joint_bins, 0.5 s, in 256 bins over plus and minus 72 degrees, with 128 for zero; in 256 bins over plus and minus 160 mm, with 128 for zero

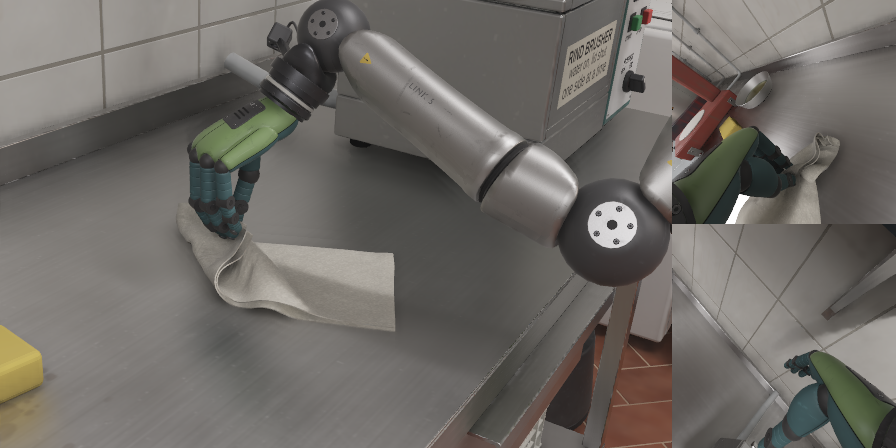R joints 98 16 -68 73 -120 93 -130, 663 -40 1239, 0 0 -100, 100 2 0, 96, tips 15 -12 123, 21 106 124, 4 106 125, -13 107 122, -28 104 102. L joints 33 24 -21 91 2 -93 53, 624 320 901, 0 1 -100, -77 -64 0, 1, tips 15 -36 126, 21 -53 126, 3 -51 127, -13 -47 121, -27 -49 109. Camera 288 1147 1313, 23 -88 -42, -96 -28 7

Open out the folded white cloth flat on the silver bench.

128 128 128 128 128 128 128 255 128 128 128 128 128 128 128 128 128 128 128 128 128 128 128 125 127 127 125 126 133 130 0 128 130 129 128 127 129 128 127 129 128 127 128 128 127 128
